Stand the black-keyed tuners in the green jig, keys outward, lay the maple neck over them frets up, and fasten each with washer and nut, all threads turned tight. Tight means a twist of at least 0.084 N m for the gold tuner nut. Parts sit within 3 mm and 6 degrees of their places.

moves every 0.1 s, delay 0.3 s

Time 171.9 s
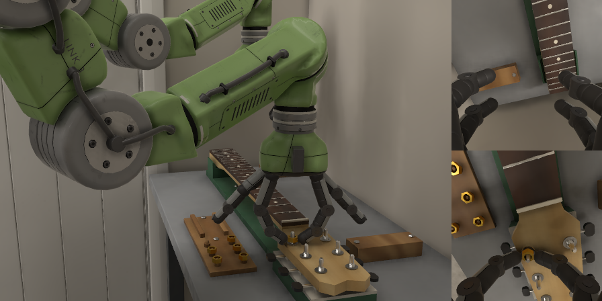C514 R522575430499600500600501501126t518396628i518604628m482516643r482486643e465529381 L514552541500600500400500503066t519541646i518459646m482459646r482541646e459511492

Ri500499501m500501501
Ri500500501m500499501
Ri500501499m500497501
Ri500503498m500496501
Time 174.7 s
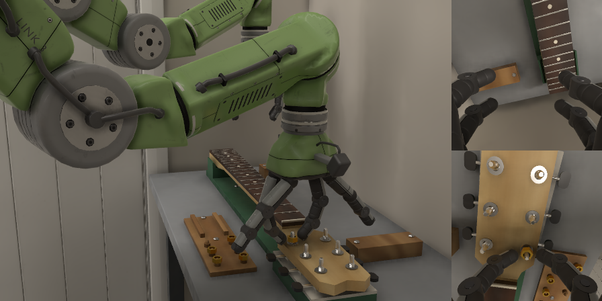C514 R525574422499600500416499446126t518396628i518603628m482518647r482482647e463522377 L514552541500600500400500503066t519541646i518459646m482459646r482541646e459511492

R501499507500445500500
R499499507501445500500
R497500506501449500500
R498502503500469500500
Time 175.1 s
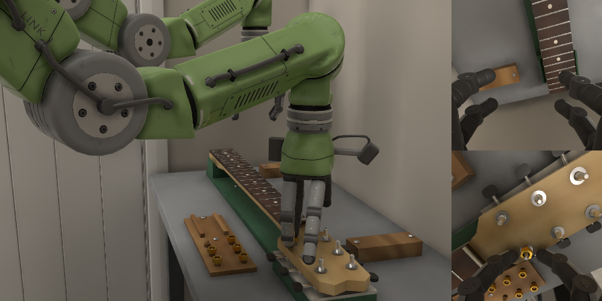C514 R527574425500600500483500401126t518396628i518603628m482518647r482482647e465520379 L514552541500600500400500503066t519541646i518459646m482459646r482541646e459511492

R498503500500490500500
hold
R499502499
Rm500500499
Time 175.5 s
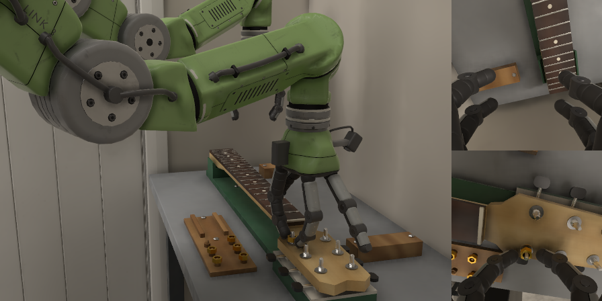C514 R527575428499600499550500413126t518396628i518603628m482518647r482482647e466518380 L514552541500600500400500503066t519541646i518459646m482459646r482541646e459511491

Rr500499499
R499501499
Rr500498500
R498500499m500500501r500498501
R498499499m500499501r500499501
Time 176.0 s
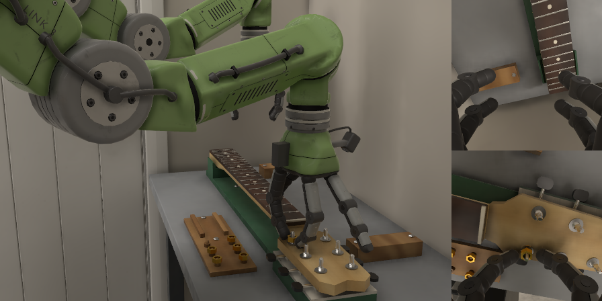C514 R526575428500600500551500414126t518396628i518603628m482518646r482483646e466518381 L514552541500600500400500503066t519541646i518459646m482459646r482541646e459511492

Rm500498501r500501501
Rm500498501
hold
Rm500500501r500504501
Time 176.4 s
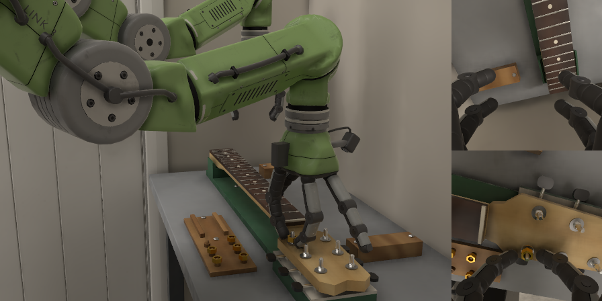C514 R526575428500600500551500414126t518396628i518603628m482518646r482481646e466518380 L514552541500600500400500503066t519541646i518459646m482459646r482541646e459511492

Rm500498499r500508497
Rm500492497r500508497
Rr500508497
Rr500508497
Rm500494498
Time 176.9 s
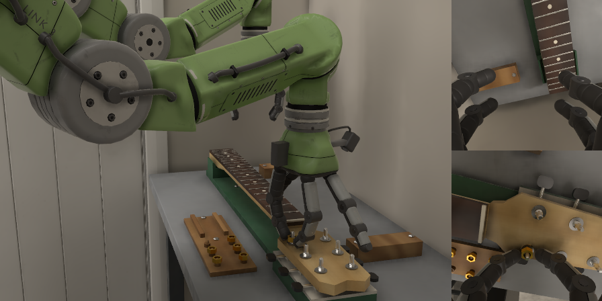C514 R526575428500600500551500414126t518396628i518603628m482516647r482487646e466518380 L514552541500600500400500503066t519541646i518459646m482459646r482541646e459511492

hold
Rm500493498
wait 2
R500500498500508500500
R501500496500518500500
R501500494500529500500
R500500493500540500500
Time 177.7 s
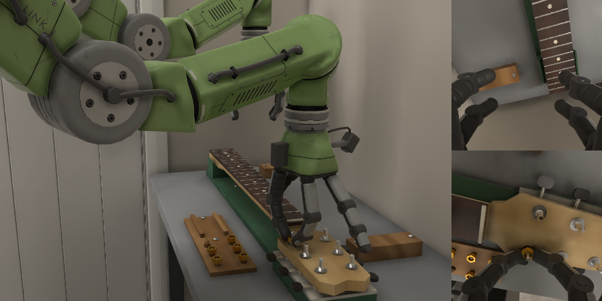C514 R526575428500600500550500414126t518396628i518603628m482513646r482488645e466518380 L514552541500600500400500503066t519541646i518459646m482459646r482541646e459511492

R499499492500548500500
R498500491500554499500
R496500491500557499500
R494500492500557500500
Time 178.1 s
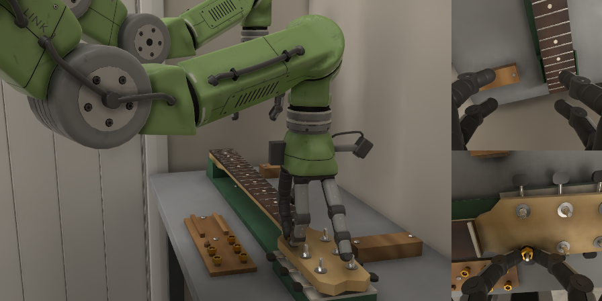C514 R527575426499600500510500400126t518396628i518603628m482513646r482488645e465519380 L514552541500600500400500503066t519541646i518459646m482459646r482541646e459511492

R493500493500557500500m500495498
R492500494500557500500
R492500496500557500500
R491500498500556500500
